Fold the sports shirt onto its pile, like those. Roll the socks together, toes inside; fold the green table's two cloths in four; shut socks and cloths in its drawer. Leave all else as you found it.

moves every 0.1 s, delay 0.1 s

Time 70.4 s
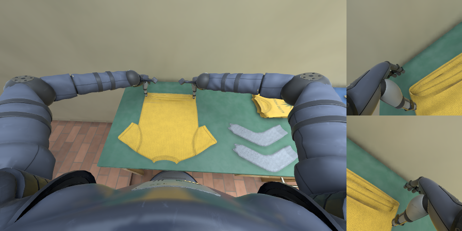C558 R534635382500600509505491599086t515498626i521599626m504599625r487600622l472599605e593559309 L458635386500600509494509401085t515501625i521402626m504401625r487400622l472400605e399561308 E503558

Rt500493498i500501499m500502500l501498501 Li500499500
Ri500503499
Ri500501499 Lt500501500
L501500499
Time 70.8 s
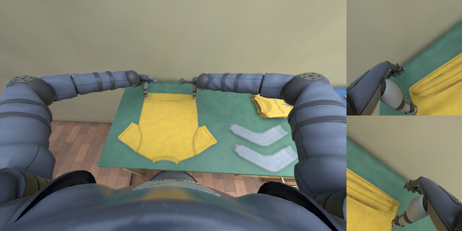C558 R534635382500600509505491599087t515496625i521599626m504599625r487600622l472598605e593559309 L458635386500600509494509401089t515505624i521401625m504401625r487400622l472400605e399561308 E503558

hold
hold
hold
R499501498t500503501i500499500m500499500r500496500l500499501 L501501498t500496501i500501500m500501500r500504500l500503502
R497503496t500509502i500496501m500498500r500494500l500498501 L502503496t500485502i500507501m500504500r500506500l501505502
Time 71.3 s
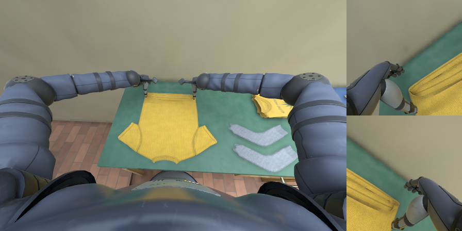C558 R534635382500600508505492599090t515494624i521599625m504599625r487600622l473597606e593559309 L459635386500600509494509401090t515506624i521401626m504401625r487400622l472400605e399561308 E503558

R496505495t500506500i500495500m500495500r500496500l500496502 L503504495t500495500i500504500m500505500r500504500l501504502
R496505496t500507500i500492500m500491500r500496500l500496502 L503504495t500495499i500507499m500509500r500504500l500505502
R497504496t500498500i500501500m500499500l500499501 L504505495t500502498i500502499m500505500r500504500l500504501
R497504495t500507500i500497500m500497500r500494500l500497501e498499501 L504505495t500496499i500506499m500505500r500508500
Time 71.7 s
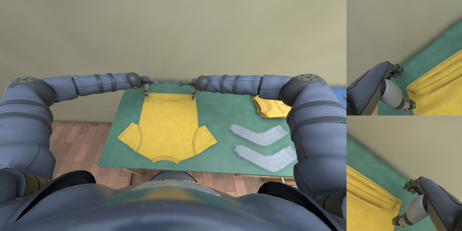C558 R532637380500600509506491599077t515502625i521593626m504595625r488595622l473594607e593560309 L460637384500600509494509401076t515498625i521407626m504406625r487405622l473406607e399562308 E503558

R496504495t500505499i500495499m500495500r500495500l500495501 L504504495t500495500i500506500m500505500r500509500l500505501
R496504496t500507499i500491499m500490500r500489500l500494501 L503504494t500494500i500506500m500509500l500507501
R496505495t500507499i500490499m500488500r500490500l499497500 L503505494t500494500i500507500m500505500r500504500
R497505495t500503500i500498500m500498500r500495500l499499499 L503505495t500492500i500506500m500508500r500505500l500505500
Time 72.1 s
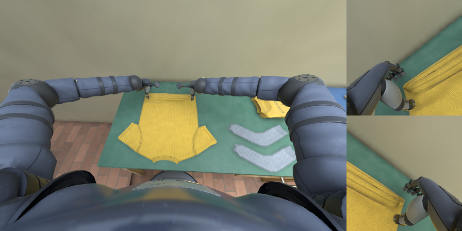C558 R531639379500600509506491599066t515508625i521588625m504588625r488588622l473586610e592561309 L461639382500600509494509401064t515493624i521414625m504414625r488415622l473413609e399564307 E503558

R497504495t500511499i500494500m500498499r500497500l499498499 L503504496t500495500i500506500m500505500r500505500l500504500
R497504496t500505500i500493500m500494500r500495500l499501498 L503504495t500492500i500509500m500508500r500508500l500504500
R496504496t500502500i500495500m500494500r500496500l499497498 L503504495t500496500i500505500r500505500l500504500
R496504495t500504500i500496500m500497500r500495500l500496499 L504505495t500493500i500507500m500508500r500508500l500508500
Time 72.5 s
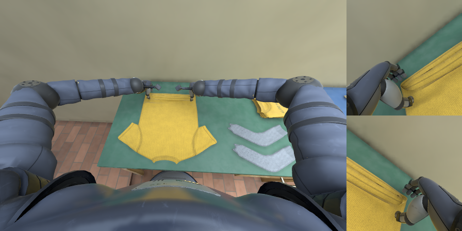C558 R530641377500600508506492599050t515516624i521580625m504582625r488580622l473581610e592562309 L462641380500600509494509401049t515486624i521421625m504422625r488420622l473420609e399565307 E503558

R496504495t500502500i500497500m500498500r500496500l500499500 L504505495t500491500m500505500l500504500
R497505495t500511500i500489500m500490500r500491500l500492500 L503504495t500490500i500508500m500508500r500509500l500507500
R497505495t500510500i500489500m500488500r500489499l500489500 L503504495t500491500i500504500m500505500
R497505496t500510500i500490500m500488500r500494499 L503505495t500497500i500504500m500505500r500506500l500504500
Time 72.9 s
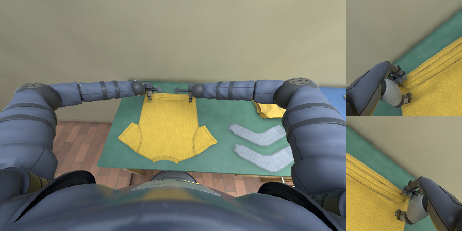C558 R528643375500600509505491599041t515519624i521574625m504576625r488574622l472578609e591564309 L464643378500600509494509401032t515476624i521429625m504429625r488429622l473426609e400567307 E503558

R498507498t500504500i500498500m500499500r500496500l500494500 L502507497t500497500i500504500m500504500l500504500
R499509499t500501500i500498500m500498500r500498500 L500509499
R500510500t500502500i500498500m500499500 L500510500t500493498l500503500
R500510500t501510497i500493499m500495499 L500510500t500499500
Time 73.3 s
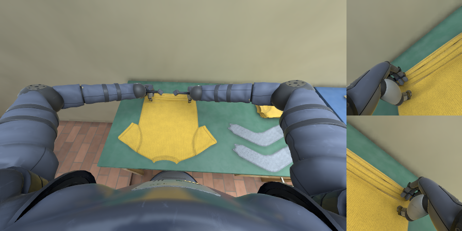C558 R527646374500600508506492599024t515528624i521566625m504567625r488566622l472568609e590566309 L465646377500600509494509401022t515472624i521434625m504435625r488435622l472432609e400568307 E503558

R500508500t500503500i500499500m500499500 L500508500t500493498i500503499m500502499
R500504500t500509498i500496499m500498499r500494500l500494500 L500504500t500503501i500499500m500501500r500501500l500501500e502499502
R500502500t499495502i500503501m500501501r500499500l500499500e499498501 L500502500i500500501m500499500l500500499
R500502500t499492501i500506501m500504501r500504500l500504500 L500502500t500507501i500496501m500495501r500497500l500496500
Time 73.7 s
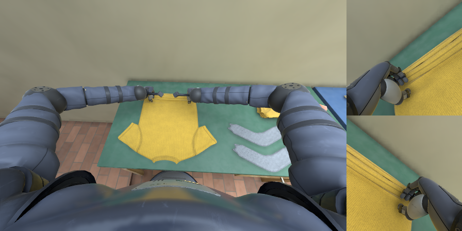C558 R527649374500600508505492599014t516534623i521562625m504564625r488564621l472566609e589568309 L465649377500600509494509401015t515467623i521437625m504437625r488435622l472433609e401570307 E503558

R500502502t500489502m500504501 L500502502499500500500l500496500
R500502504499500500500t500490501i500504500 L500502505t500506501i500496500m500496500r500496500l500496500
R501502505498500500500t500487501i500505500m500505500r500505500l500505500 L500502506499500500500t499510501i500495500m500495500r500495500l500496500
R501503505498500500500i500502500m500502500r500503500l500503500 L500502505498500500500i500497500m500497500r500497500
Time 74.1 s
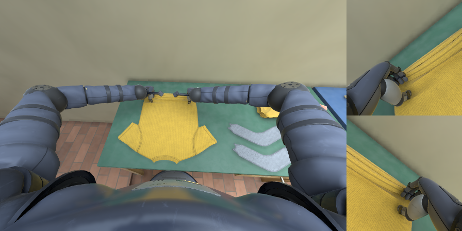C558 R527649375500600508505492600023t515529624i521567626m504567626r488568621l472570609e589567310 L465649378500600508494508401025t515473624i521433626m504432625r488432622l472430609e402569308 E503558

R500503505t500484500i500507500m500507500r500507500l500507500 L500502505t500511500i500494500m500494500r500494500l500494500
R500503504499500500500t500488500i500503500m500503500r500503500l500503500 L500502504i500497500m500497500r500497500l500497500
R500503504t500484500i500508500m500508500r500507500l500507500 L500502504499500500500t500513500i500493500m500493500r500493500l500493500
R500503503499500500500t500487500r500505500 L500502504t500512500
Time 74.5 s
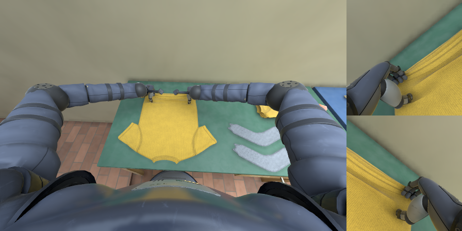C558 R527649377500600506505494600040t515518624i521573626m504573626r488574622l472576610e587567310 L465649380500600506494506400039t515481624i521427626m504427625r488427622l472424609e403569309 E503558

Rt500488500
Rt501493500 Li500498500m500498500
Lr500498499
Rt501499500i500499500m500499500r500498500l501498500 Lt501503500
